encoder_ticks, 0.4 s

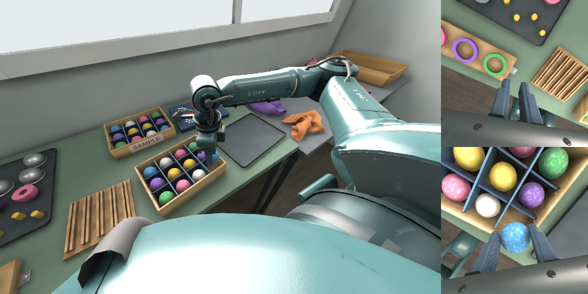R joints 88 47 -90 122 -91 91 -160, 370 -157 91, 0 -1 -100, 83 -56 0, 44. L joints 125 78 -105 112 -76 105 -126, 370 379 224, 0 0 -100, 33 -94 0, 15. Torso joints 411. Base. Head -29 48. Camera 98 -39 457, 58 -33 -74, -49 -87 0
3054,2578,1029,3439,1010,3081,225,44,3472,2933,849,3318,1184,3243,615,15,411,0,0,2048,1713,2593

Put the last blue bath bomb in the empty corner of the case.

3028,2576,987,3434,963,3038,225,41,3473,2932,850,3317,1186,3245,615,15,409,0,0,2048,1714,2593
